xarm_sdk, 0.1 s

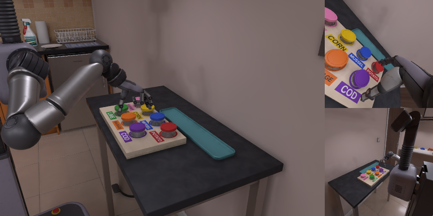R 349 -361 990, 0 0 -100, 97 -24 0, 81, tips 12 -12 103, 20 89 104, 6 92 105, -8 34 55. Base. Camera -11 -1090 1336, 50 77 -40, 83 -55 -2
arm.set_servo_cartesian([348.6, -360.9, 990.2, 179.9, 0.0, 75.9])
arm.set_gripper_position(850)
arm.move_thumb(12.5, -11.7, 102.7)
arm.move_index(20.0, 89.2, 104.2)
arm.move_middle(5.7, 92.1, 104.6)
arm.move_ring(-8.1, 33.8, 55.1)
base.move(0.0, 0.0, 0.0)

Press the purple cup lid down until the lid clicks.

arm.set_servo_cartesian([328.4, -358.1, 1010.6, 179.9, 0.0, 76.1])
arm.move_thumb(13.2, -10.6, 103.7)
arm.move_index(20.0, 89.3, 104.2)
arm.move_middle(5.7, 90.4, 105.0)
arm.move_ring(-8.1, 33.9, 55.8)
base.move(0.0, -0.2, 0.0)
